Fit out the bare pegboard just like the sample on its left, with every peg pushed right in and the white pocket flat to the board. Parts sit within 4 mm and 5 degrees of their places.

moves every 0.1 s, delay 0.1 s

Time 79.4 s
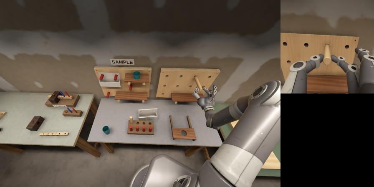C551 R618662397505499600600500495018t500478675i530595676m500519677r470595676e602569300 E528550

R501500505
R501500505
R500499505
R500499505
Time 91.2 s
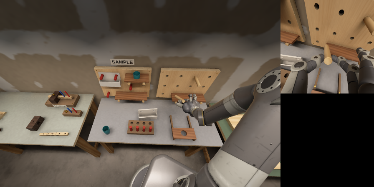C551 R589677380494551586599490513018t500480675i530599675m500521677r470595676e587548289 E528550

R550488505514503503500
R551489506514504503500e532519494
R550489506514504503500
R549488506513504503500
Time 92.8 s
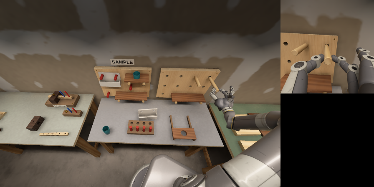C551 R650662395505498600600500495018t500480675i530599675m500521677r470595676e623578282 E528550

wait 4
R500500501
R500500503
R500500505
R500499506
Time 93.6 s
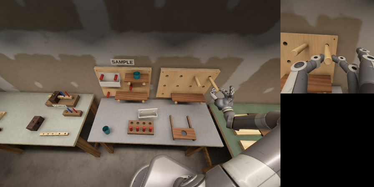C551 R650662396505498600600500495018t500480675i530599675m500521677r470595676e622578282 E528550

R500499505
R500500505
R500500506
R500500506
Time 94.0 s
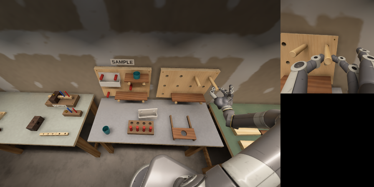C551 R650662398505498600600500495018t500480675i530599675m500521677r470595676e622579284 E528550

R500500506
R500500509
R500500501t500527487i500499500
R498500500
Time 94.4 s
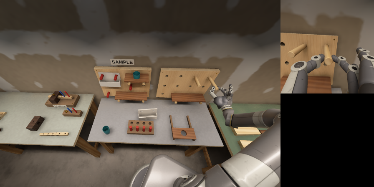C551 R650662399505498600600500495017t500481675i530598675m500521677r470595676e622579284 E528550

hold
Ri500497501
hold
R499500502
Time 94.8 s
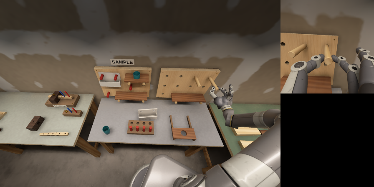C551 R650662398505498600600500495017t500481675i530595676m500521677r470595676e622579284 E528550

R499499502
R498499499
R498499495
R500500491m500455474
R500500488
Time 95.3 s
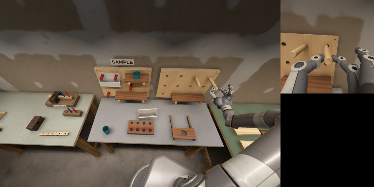C551 R650662397505498600600500495017t500481675i530595676m500521677r470595676e623578282 E528550

R500500492
R500499499
hold
hold
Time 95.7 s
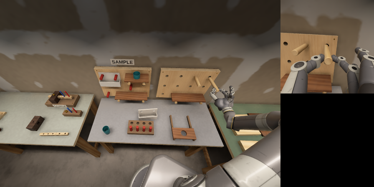C551 R650662395505498600600500495017t500481675i530595676m500521677r470595676e623578281 E528550

hold
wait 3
R500500500
hold
hold
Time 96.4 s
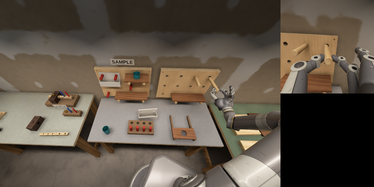C551 R650662395505498600600500495017t500481675i530595676m500521677r470595676e623578281 E528550

hold
R499500502500502500500
R498500504500503500500
R497499505500503500500
R498500505500503500500
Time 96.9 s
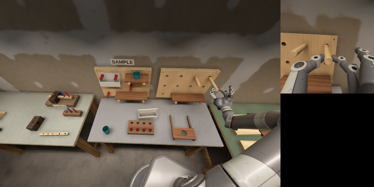C551 R649662396509498600600500491017t500481675i530595676m500521677r470595676e622577282 E528550

R499500505
R499500505
R500500505
R500500504
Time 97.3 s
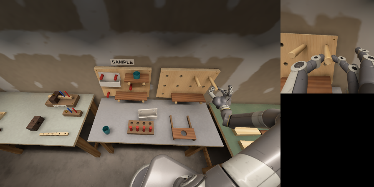C551 R649662399510499600600500490017t500481675i530595676m500521677r470595676e622578284 E528550

R500499504
R500499505
R500500505
R500500504
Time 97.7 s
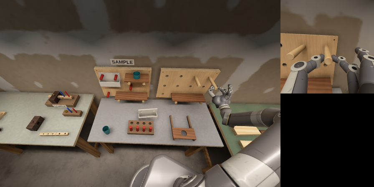C551 R649662401510499600600500490017t500481675i530595676m500521677r470595676e621578284 E528550

hold
hold
R500500502t500523490m500460479
R500500505t500510496m500482493
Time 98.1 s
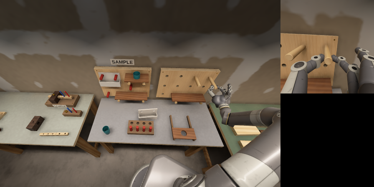C551 R649662401510498600600500490018t500480675i530595676m500521677r470595676e621579285 E528550

R500500507t500499500m500500501
R500500507t500498500m500502500
R500500505t500498500m500503500
R500500503t500497499m500503499
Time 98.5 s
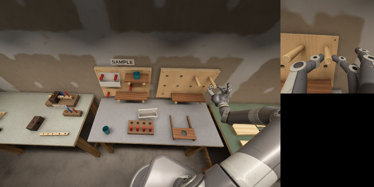C551 R649662404510498600600500490023t500478675i530595676m500524678r470595676e621580286 E528550

R500499503t500490500i500512494m500508500r500512494
R500499500t500490500i500517491m500507500r500520489
R499500488t500492501i500517490m500504500r500520488
R498500476i500516489m500501500r500516489e502492489
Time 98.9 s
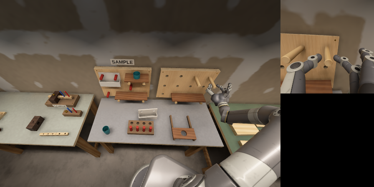C551 R649662402510499600600500490039t500469675i530610668m500531678r470612667e621579285 E528550

R490499475i500513490r500511491e500490490
R482499482i500510492r500507494e499492493
R484500497r500503497e498496499
R490500510r500505496e498502506
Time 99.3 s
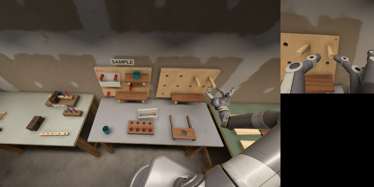C551 R643661396510498599600500490041t500467676i530624658m500531678r470621660e621575283 E528550

R495500516i500501499e498504509
R498501516r500503497e497505510
R499500517
R498500519
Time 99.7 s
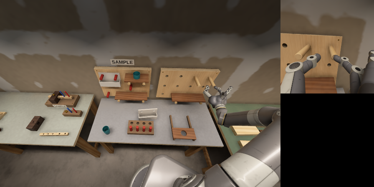C551 R643661402511498599599500489038t500467676i530624657m500528675r470624657e620577287 E528550

R497500523m500503503
R495500525m500505505
R493500525m500508507
Rm500510508
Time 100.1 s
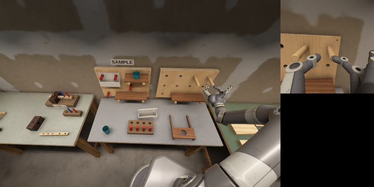C551 R643662404514498599599500486036t500467676i530624657m500526672r470625657e619578289 E528550

R492501524m500511509
Rm500512510
R493500524m500513511
R493500520m500513511
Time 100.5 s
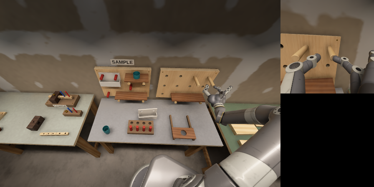C551 R643662403514498599599499486037t500467676i530624657m500528674r470625657e619578289 E528550

R493501513m500514510
R494502502
R493503491498494500500
R486507481494494500500m500506503e494485494
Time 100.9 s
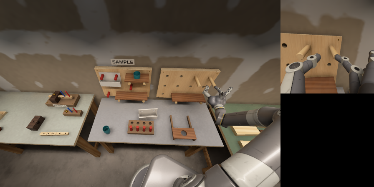C551 R641662398512499599599499488049t500467676i530624657m500540683r470625657e620576284 E528550

R478510473491495499500m500497498
R467513474487495497500m500491495
R459518479484494497500m500492495
R455520483483494497500m500495497
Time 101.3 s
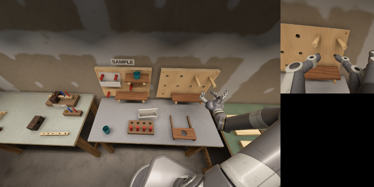C551 R627669387505517598600495496043t500467676i530624657m500533679r470625657e613565284 E528550

R454520484482494497500
R454519483482495497500e466475511
R454520483482495496500e465477511
R454520485482494496500e466480509
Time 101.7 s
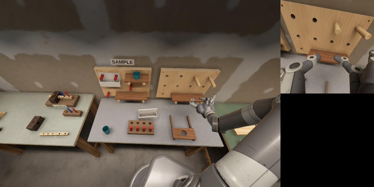C551 R607678380499542591599489506041t500467676i530624657m500531678r470625657e599555288 E528550

R454520484482494497500e466482508
R454520484482495497500
R455520484482495497500
R455520484482495497500
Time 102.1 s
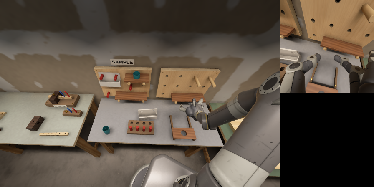C551 R586688372495565576598488517041t500467676i530624657m500531678r470625657e585549292 E528550

R455520485483495497500
R454520484483495496500
R454520484482495496500
R455520485482495497500
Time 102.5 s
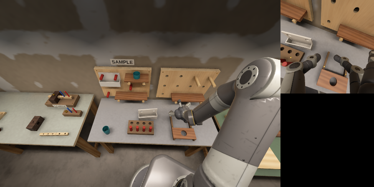C551 R563699363494584553595489529041t500467676i530624657m500531678r470625657e569546297 E528550

R455520485482495497500
R455520485482495496500
R454521485483495496500
R454521485483495497500
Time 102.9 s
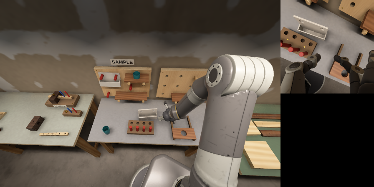C551 R543708356495596529592493538041t500467676i530624657m500531678r470625657e552548304 E528550

R455521485483495497500
R458521486484495497500
R461522486485495497500e473521518
R470523490488497497500e481522517
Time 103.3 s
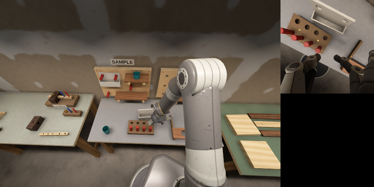C551 R525718349499600505589498546041t500467676i530624657m500531678r470625657e537556311 E528550

R481522494492498498500e486521515
R491516496
R497510499
R500505499500500501500
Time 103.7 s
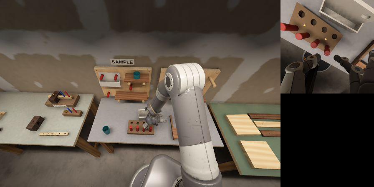C551 R521725348500600500588500547041t500467676i530624657m500531678r470625657e532562316 E528550

hold
R501500500500500500500
hold
hold
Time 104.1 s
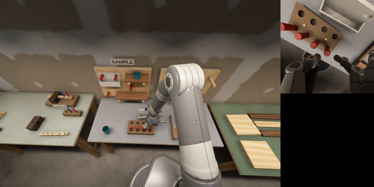C551 R521725348500600500588500547041t500467676i530624657m500531678r470625657e533563316 E528550

hold
hold
R500506500t500505500m500494500
R500512500
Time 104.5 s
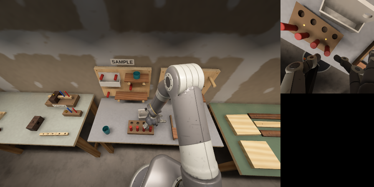C551 R521726348500600500588500547039t500468676i530624657m500530678r470625657e532564317 E528550

R501520500t500505500m500494500
R501524500t500505500m500494500
R500521499t500505500m500494500
R500514500t500505500m500494500
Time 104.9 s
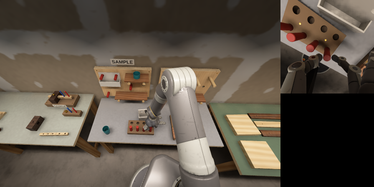C551 R521736348500600500588500547024t500475676i530624657m500522679r470625657e531571321 E528550

R500507500t500505500m500494499
Rt500504499m500491497r500499501
Rt500516494i500494505m500474489r500494505
Rt500526488i500493506m500460478r500493506
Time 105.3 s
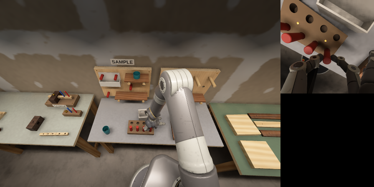C551 R521737348500600500588500547020t500476676i530623658m500519678r470623658e530573322 E528550

Rt500529485i500492506m500457474r500492506
Rt500530486i500492506m500456474r500492506
Ri500492506r500492506
Ri500492505r500492505
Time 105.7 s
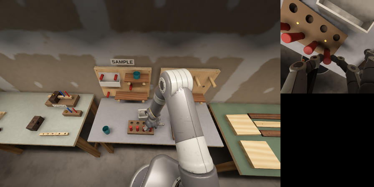C551 R521737348500600500588500547018t500478675i530613666m500519678r470613666e530573322 E528550

R500499500i500492505r500492505
R500494500i500492505r500492505
R500487500i500492505r500492505
R500477500i500492505r500492504
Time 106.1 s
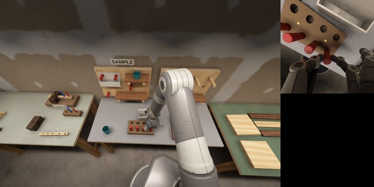C551 R521734348500600500588500547018t500478675i530603672m500519678r470603672e530570321 E528550

R501470500
R506467503502500500500r500495502
R513469506506500500500
R522475510510500500500
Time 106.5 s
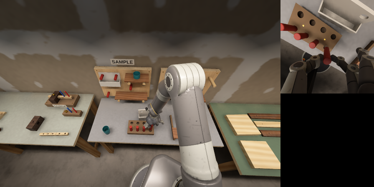C551 R525719350500600507588497547018t500478675i530598676m500519678r470596675e533559313 E528550

R530482514513500499500
R536487518516500499500
R537490519518500499500
R539491519518501499500
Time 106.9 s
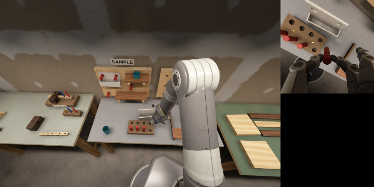C551 R539714357501596528588486545018t500478675i530598676m500519678r470596676e536553308 E528550

R539490519518501499500
R539490519518500499500e508505506
R539491519519500499500e512509510
R538491519519500499500e518513513
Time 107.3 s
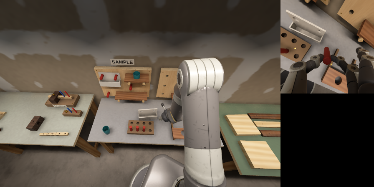C551 R556709367502585553588473540018t500478675i530598676m500519678r470596676e541555311 E528550

R539491520519500499500e523515515
R539492520519500500500e527519516
R539492520519501500500
R539492519519501499500
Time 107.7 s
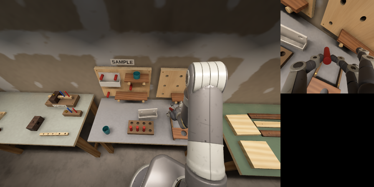C551 R575704377503564577588461529018t500478675i530598676m500519678r470596676e552562317 E528550

R539492519518500499500
R539492520518500500500
R539492521519500500500e541530509
R538492521519500499500e540532507
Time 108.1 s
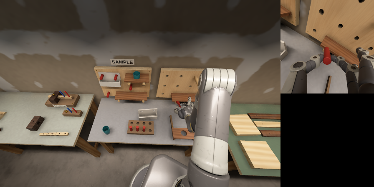C551 R590700385503544590587455519018t500478675i530598676m500519678r470596676e569573321 E528550

R538492521519500499500e542533503
R539492520519500500500e542534500
R539492520519500500500
R535493522517501499500
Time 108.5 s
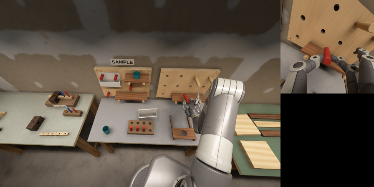C551 R607696395503517599587451506018t500478675i530598676m500519678r470596676e587588321 E528550

R531494523515501499500
R523495523512500500500
R515497521508500500500e508519501
R507498517
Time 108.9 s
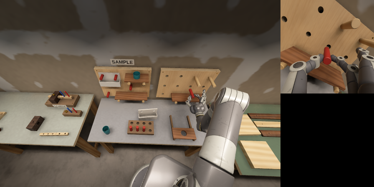C551 R619694406504498600586450496018t500478675i530598676m500519678r470596676e596599320 E528550

R501499512
hold
R500500501
hold
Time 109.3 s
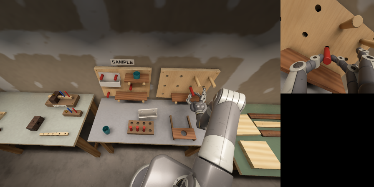C551 R619693408504498600586450496018t500478675i530598676m500519678r470596676e595600321 E528550

hold
hold
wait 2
R500500501
R500500503
